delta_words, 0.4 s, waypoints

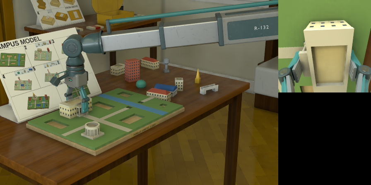R -226 599 1550, 0 100 0, -77 0 64, 67. Base. Camera 646, 0 33 94, 100 0 0

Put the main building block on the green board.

R down 5 tipaway 0 open 14 B500500500
